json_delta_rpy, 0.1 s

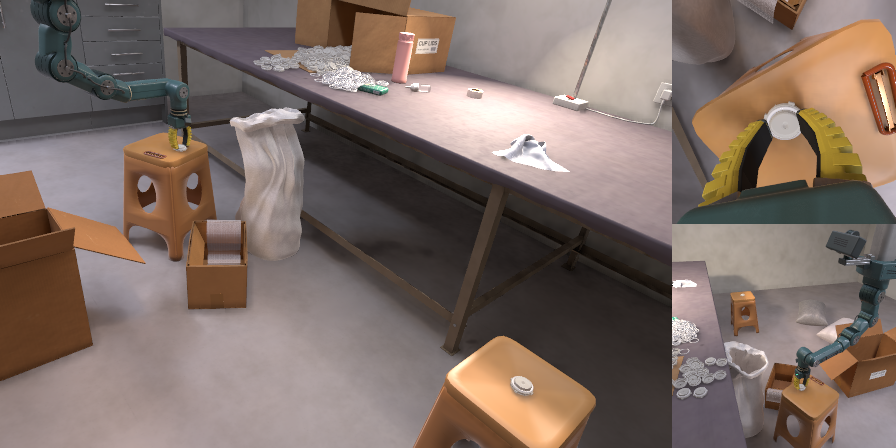R 400 52 464, 0 0 -100, -97 -23 0, 36. Base. Camera -421 -1740 1243, 61 61 -50, 75 -66 11

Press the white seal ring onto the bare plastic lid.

{"arm": {"position": {"x": -0.4, "y": -0.5, "z": -0.6}, "grip": 0.34}}
